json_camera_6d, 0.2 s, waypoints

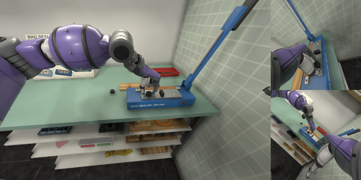R 217 31 81, 0 80 60, -26 -58 77, 96, tips 15 -12 123, 21 106 124, 4 106 125, -13 107 122. L 60 13 399, -1 80 60, -90 26 -35, 20, tips 15 -23 125, 16 -71 126, 6 -44 68, -10 -40 60. Base. Head 22 37. Camera 335, 0 -80 -61
{"right": {"position": [0.217, 0.031, 0.081], "rotation": [-0.966, 0.159, -0.206, -0.260, -0.581, 0.772], "gripper": 0.096, "thumb": [0.015, -0.012, 0.123], "index": [0.021, 0.106, 0.124], "middle": [0.004, 0.106, 0.125], "ring": [-0.013, 0.107, 0.122]}, "left": {"position": [0.060, 0.013, 0.399], "rotation": [0.435, 0.547, -0.715, -0.900, 0.256, -0.352], "gripper": 0.020, "thumb": [0.015, -0.023, 0.125], "index": [0.016, -0.071, 0.126], "middle": [0.006, -0.044, 0.068], "ring": [-0.010, -0.040, 0.060]}, "base": [0.000, 0.000, 0.000], "head": [0.380, 0.651]}

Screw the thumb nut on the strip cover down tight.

{"right": {"position": [0.217, 0.031, 0.081], "rotation": [-0.966, 0.159, -0.205, -0.259, -0.581, 0.772], "gripper": 0.096, "thumb": [0.015, -0.012, 0.123], "index": [0.021, 0.106, 0.124], "middle": [0.004, 0.106, 0.125], "ring": [-0.013, 0.107, 0.122]}, "left": {"position": [0.061, 0.013, 0.399], "rotation": [0.793, 0.367, -0.487, -0.610, 0.477, -0.633], "gripper": 0.020, "thumb": [0.015, -0.023, 0.125], "index": [0.016, -0.071, 0.126], "middle": [0.006, -0.044, 0.073], "ring": [-0.010, -0.040, 0.064]}, "base": [0.000, 0.000, 0.000], "head": [0.380, 0.651]}
